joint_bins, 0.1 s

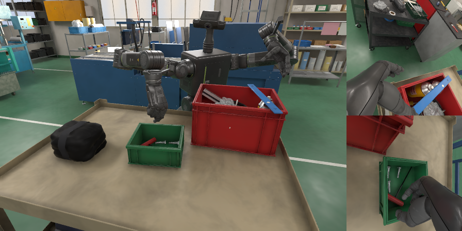R joints 14 106 0 97 100 -86 -10, 349 -540 137, -40 -24 -88, 88 17 -45, 15, tips 15 26 124, 15 68 125, 7 44 70, -10 39 62, -21 39 56. L joints 106 35 -60 116 74 -92 143, 465 27 298, 28 -79 -55, -75 -54 39, 96, tips 15 12 123, 21 -106 124, 4 -106 125, -13 -107 122, -28 -104 102. Torso joints 245. Camera 1015 -834 499, -77 45 -44, 51 86 0

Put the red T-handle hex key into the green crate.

133 132 130 129 133 122 129 87 128 124 128 128 132 128 128 128 129 128 129 128 128 128 128 128 128 128 128 128 128 128 255 128 128 128 128 128 128 128 128 128 128 128 128 128 128 128 128
